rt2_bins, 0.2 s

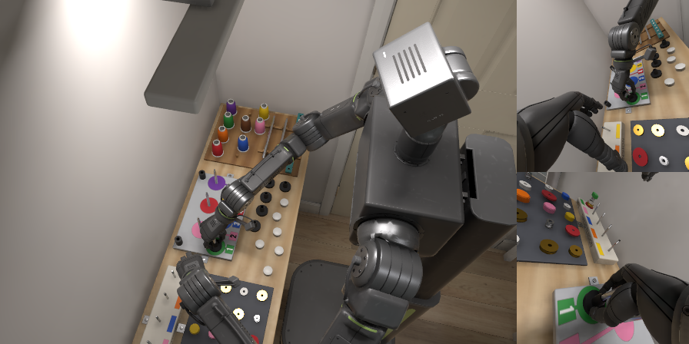R 473 28 38, -1 0 -100, 73 69 -1, 13, tips 13 22 104, 13 58 105, 5 38 53, -9 35 48, -19 35 44. L 452 188 196, 0 0 -100, -57 82 0, 81, tips 13 10 103, 18 -89 104, 3 -89 105, -11 -90 102, -24 -88 86. Base. Camera 236 504 1201, 12 -54 -83, -98 -21 0

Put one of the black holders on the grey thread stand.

0 128 128 128 128 128 128 203 128 127 128 128 128 128 128 127 131 128 127 131 128 127 129 128 128 128 128 128 128 0 128 128 128 128 128 128 128 128 128 128 128 128 128 128 128 128 128 128
